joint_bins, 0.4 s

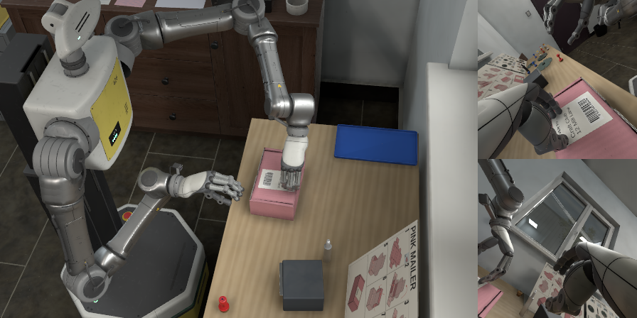R joints 1 26 -54 131 -70 -66 71, 481 -122 926, 85 -6 -53, 53 -4 85, 53, tips 13 16 134, 25 85 136, 7 86 135, -12 86 131. L joints 81 46 -90 99 107 -38 -33, 619 41 830, 0 1 -100, 0 100 1, 41, tips 14 -22 134, 24 -79 136, 6 -79 135, -11 -79 131. Torso joints 666. Base. Camera 777 -1093 2259, -17 63 -76, 98 19 -6

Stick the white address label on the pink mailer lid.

127 128 128 128 127 128 128 131 128 128 128 128 128 128 128 128 128 128 128 128 142 156 134 154 135 112 134 102 128 128 127 128 128 128 128 128 127 128 128 128 129 128 128 128
